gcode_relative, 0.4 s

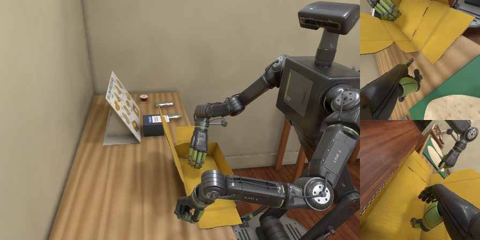R 477 -39 847, 21 -3 -98, 13 99 0, 57, tips 15 11 124, 21 83 125, 4 83 125, -12 84 121, -27 85 109. L 590 323 854, 36 33 -87, -5 94 34, 0, tips 32 -81 91, 27 -146 94, 5 -40 65, -9 -33 63, -17 -27 72. Base. Camera 714 904 1565, -14 -87 -47, -99 15 2

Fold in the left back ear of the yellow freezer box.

T1 G91 G1 X0.4 Y-0.5 Z-13.4 A0.0 B0.0 C0.0 S56.6
T2 G91 G1 X-0.4 Y-36.1 Z-17.8 A-0.1 B0.1 C0.5 S0.0
T2 M100 (index) 0.1 0.6 1.3
T2 M100 (middle) 0.0 -1.3 -1.2
T2 M100 (ring) -1.3 -4.2 -3.3
T2 M100 (little) -0.1 -0.7 -2.8
